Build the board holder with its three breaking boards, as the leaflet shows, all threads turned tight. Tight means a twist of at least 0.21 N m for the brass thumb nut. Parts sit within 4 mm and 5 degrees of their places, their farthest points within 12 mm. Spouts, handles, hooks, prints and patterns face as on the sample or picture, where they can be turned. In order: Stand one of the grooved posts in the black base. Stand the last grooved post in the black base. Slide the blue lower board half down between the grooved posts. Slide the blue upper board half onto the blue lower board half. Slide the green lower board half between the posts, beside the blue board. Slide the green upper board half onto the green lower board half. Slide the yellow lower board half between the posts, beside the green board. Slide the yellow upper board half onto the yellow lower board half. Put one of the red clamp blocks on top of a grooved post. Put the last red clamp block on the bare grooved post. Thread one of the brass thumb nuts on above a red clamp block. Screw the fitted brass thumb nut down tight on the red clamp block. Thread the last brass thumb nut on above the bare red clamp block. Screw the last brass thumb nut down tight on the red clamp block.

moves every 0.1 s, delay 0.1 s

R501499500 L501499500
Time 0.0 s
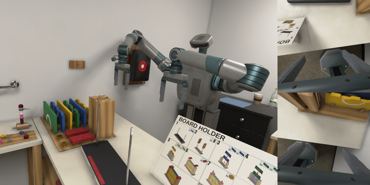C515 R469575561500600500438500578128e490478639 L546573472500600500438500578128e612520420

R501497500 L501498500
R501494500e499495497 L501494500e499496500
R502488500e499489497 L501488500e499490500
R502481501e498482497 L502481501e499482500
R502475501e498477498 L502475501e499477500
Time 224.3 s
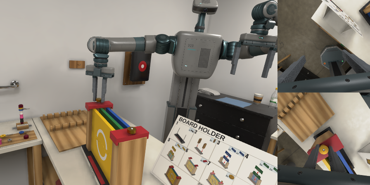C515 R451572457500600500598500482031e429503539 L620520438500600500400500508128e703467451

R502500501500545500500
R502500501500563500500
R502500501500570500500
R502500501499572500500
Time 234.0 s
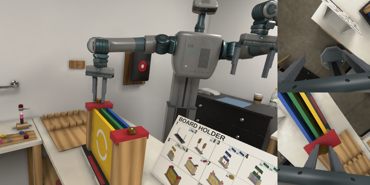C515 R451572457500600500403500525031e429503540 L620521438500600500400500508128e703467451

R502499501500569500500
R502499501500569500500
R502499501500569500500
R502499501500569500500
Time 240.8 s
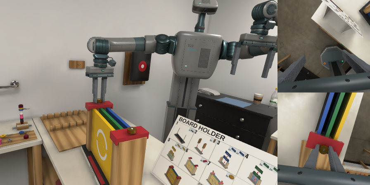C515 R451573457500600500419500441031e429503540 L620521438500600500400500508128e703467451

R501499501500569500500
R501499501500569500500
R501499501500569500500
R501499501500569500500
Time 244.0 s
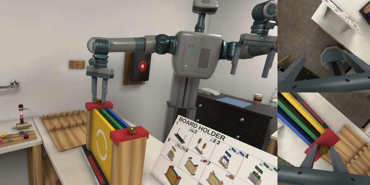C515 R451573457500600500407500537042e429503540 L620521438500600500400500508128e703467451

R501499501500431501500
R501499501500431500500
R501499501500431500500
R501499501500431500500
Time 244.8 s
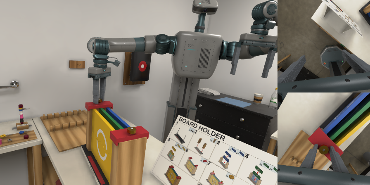C515 R451573457500600500472500404042e429504539 L620521438500600500400500508128e703467451

R502498501499431500500e500497498
R501499501500431500500
R501499501500431500500
R501499501500431500500
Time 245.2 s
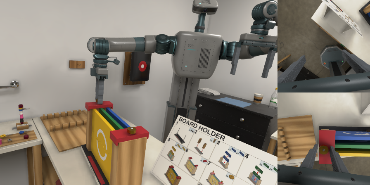C515 R451573457500600500548500412042e429503540 L620521438500600500400500508128e703467451

R501499501500440500500
R501498501500460500500
hold
R501498501499493500500
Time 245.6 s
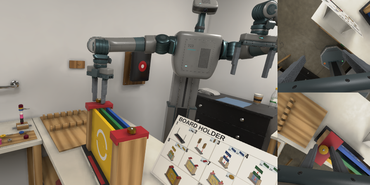C515 R451573457500600500589500454042e429503539 L620521438500600500400500508128e703467451

R501499501499498500460
R501499502500499500460
R501499502500500500460
R502499501500500500490
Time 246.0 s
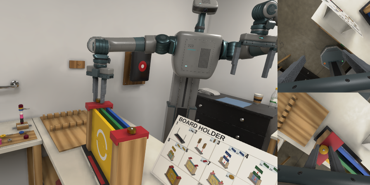C515 R451573457500600500591500460031e429503540 L620521438500600500400500508128e703467451

R502499501500508500490
R502499501500528500490
R502499501500548500500
R502499501500562500500
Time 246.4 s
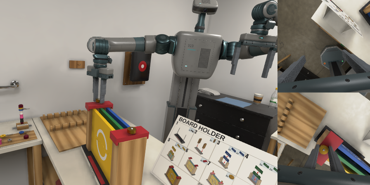C515 R451573457500600500587500451031e429503540 L620521438500600500400500508128e703467451

R502499501500567500500
R502499501500568500500
R502499501500569500500
R502499501500569500500
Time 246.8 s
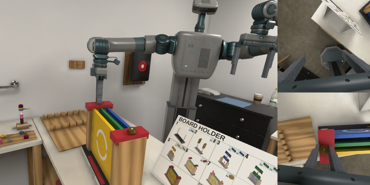C515 R451573457500600500524500403031e429503540 L620521438500600500400500508128e703467451

R502499501500569500500
R502499501500569500500
R502499501500569500500e501501496
R502499501500569500500
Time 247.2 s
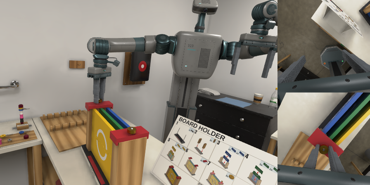C515 R451573457500600500456500410031e429504540 L620521438500600500400500508128e703467451

R502499501500569500500
R502499501500569500500
R502499501500569500500
R502499501500569500500
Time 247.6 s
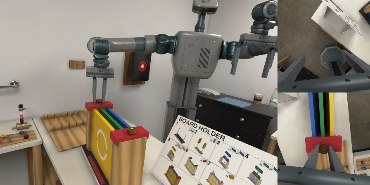C515 R451573457500600500403500477031e429503540 L620521438500600500400500508128e703467451

R501499501500569500500
R501499501500569500500
R501499501500569500500
R501499501500569500500e500499498
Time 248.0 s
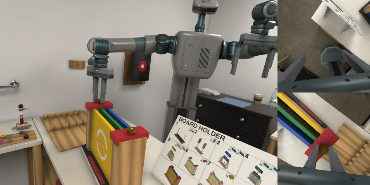C515 R451573457500600500415500552031e429504540 L620521438500600500400500508128e703467451

R501499501500569500500
R501499501500569500500
R501499501500569500500
R501499501500569500500
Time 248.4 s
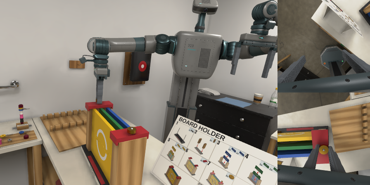C515 R451573457500600500476500597031e429504540 L620521438500600500400500508128e703467451

R501499501500561500500
R501499501500541500500
hold
hold
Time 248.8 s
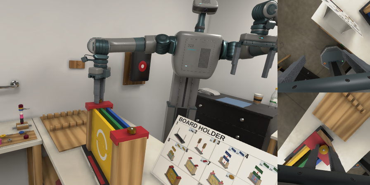C515 R451573457500600500534500594031e429504540 L620521438500600500400500508128e703467451

hold
hold
R501499501500500500511
hold
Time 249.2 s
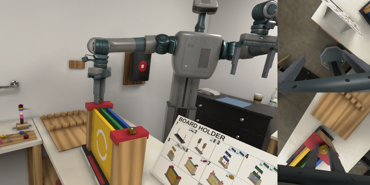C515 R451573457500600500540500592031e429504540 L620521438500600500400500508128e703467451

hold
hold
R502499501500499500500
R502498501500483500500
R501498501500461500500
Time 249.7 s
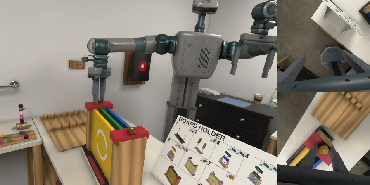C515 R451573457500600500540500592042e429504539 L620521438500600500400500508128e703467451

R501498501499444500500
R501499501499435500500
R501499502500432500500
R501499502500431501500
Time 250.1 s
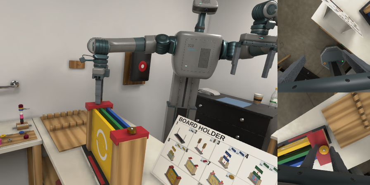C515 R451573457500600500489500599042e429504540 L620521438500600500400500508128e703467451

R501499501500431501500
R501499501500431500500
R501499501500431500500
R501498501500431500500
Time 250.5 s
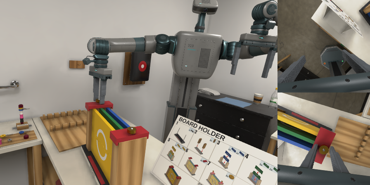C515 R451573457500600500428500570042e429504540 L620521438500600500400500508128e703467451

R501498501500431500500
R501498501500432500500
R501499501500432500500e500497497
R501499501500431501500
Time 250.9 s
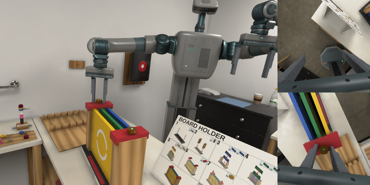C515 R451573457500600500400500499042e429504540 L620521438500600500400500508128e703467451

R501499501500431501500
R501499502500431500500
R501498501500431500500
R501498501500431500500
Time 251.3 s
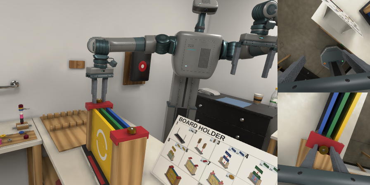C515 R451573457500600500430500429042e429503539 L620521438500600500400500508128e703467451

R501498501500431500500
R502499501500431500500
R501499501500431500500
R501499501500431500500
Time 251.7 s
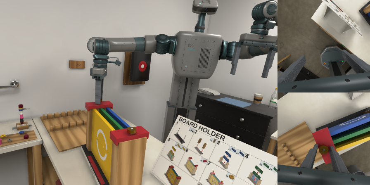C515 R451573457500600500511500401042e429503539 L620521438500600500400500508128e703467451

R501499501500431500500
R501499502500433500500
R501498502499449500500
R501498501499470500500
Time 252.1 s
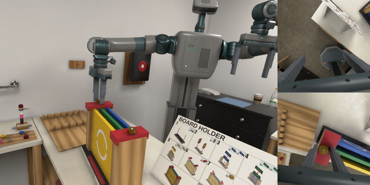C515 R451573457500600500578501437042e429503539 L620521438500600500400500508128e703467451

hold
R502499501500496500460
R502499501500499500460
R501499501500500500462
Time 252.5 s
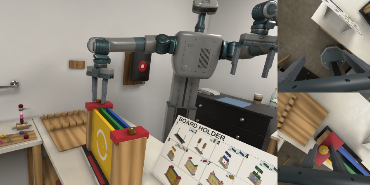C515 R451573457500600500591500459042e429503540 L620521438500600500400500508128e703467451

hold
R501499501500502500500
R501499501500517500500
R501499501500538500500
R501499501500555500500
